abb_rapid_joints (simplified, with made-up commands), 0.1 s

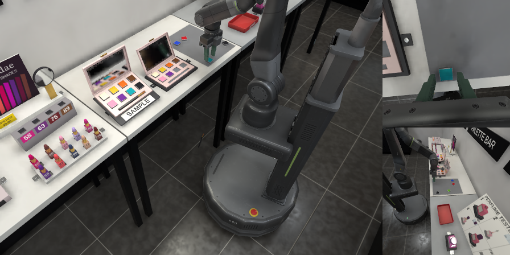R joints 12 15 109 0 56 3, 370 -135 894, 0 0 -100, -26 -97 0, 41. Torso joints 353. Camera -49 921 1708, 28 -58 -77, -89 -45 1
MoveAbsJ [12.3,14.9,109.4,0.0,55.7,2.6], v10, fine, tool0;
g_MoveTo 41.0;
Set_torso [353.1];

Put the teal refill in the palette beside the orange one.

MoveAbsJ [12.5,16.0,110.2,0.0,53.8,1.6], v50, fine, tool0;
